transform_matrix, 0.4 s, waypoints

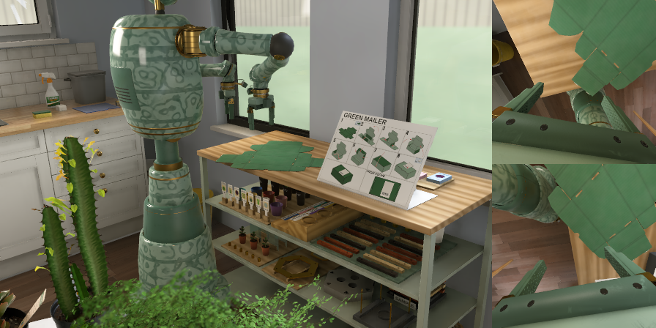R 316 -265 207, 0 -1 -100, 100 8 0, 110. L 375 36 201, 0 0 -100, -47 -88 0, 110. Base. Camera -993 -1754 677, 60 74 -31, 77 -64 -4
right matrix: -0.081 0.997 -0.003 0.316 0.997 0.081 -0.005 -0.265 -0.005 -0.004 -1.000 0.207; gripper: 0.110
left matrix: 0.882 -0.471 -0.001 0.375 -0.471 -0.882 0.002 0.036 -0.001 -0.002 -1.000 0.201; gripper: 0.110
base: 0.000 0.000 0.000

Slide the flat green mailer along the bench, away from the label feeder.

right matrix: -0.081 0.997 -0.003 0.315 0.997 0.081 -0.005 -0.264 -0.004 -0.004 -1.000 0.113
left matrix: 0.883 -0.470 -0.010 0.376 -0.470 -0.883 0.001 0.037 -0.009 0.003 -1.000 0.106
